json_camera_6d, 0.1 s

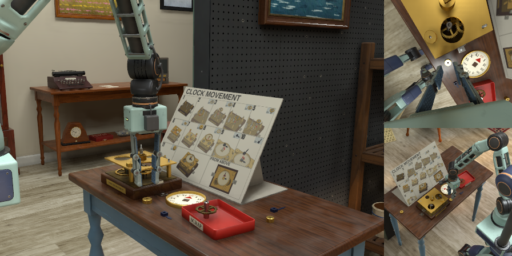R -116 123 1050, 0 98 20, 89 -9 44, 33. Base. Camera 395, 1 -98 -19
{"arm": {"position": [-0.116, 0.123, 1.050], "rotation": [-0.454, -0.176, 0.874, 0.891, -0.089, 0.445], "gripper": 0.033}, "base": [0.000, 0.000, 0.000]}

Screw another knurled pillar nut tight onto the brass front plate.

{"arm": {"position": [-0.116, 0.146, 1.053], "rotation": [-0.459, -0.173, 0.871, 0.888, -0.095, 0.449], "gripper": 0.033}, "base": [0.000, 0.000, 0.000]}
